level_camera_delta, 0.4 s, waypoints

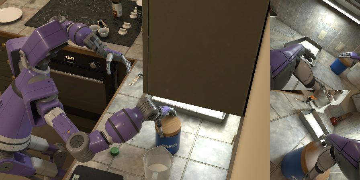R 110 1236 1153, 33 94 -11, 29 1 96, 96, tips 20 -5 124, 25 135 106, 2 117 123, -16 114 118. L -104 1203 1508, 19 43 -88, -98 0 -21, 80, tips 15 1 125, 21 -94 126, 4 -94 125, -13 -95 122. Camera 1370, -1 66 75, 100 2 0

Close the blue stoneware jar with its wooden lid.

R497503501502500506500t496528503m501483504r503481504 L500500500500500500501t500500500i500500500m500500500r500500500
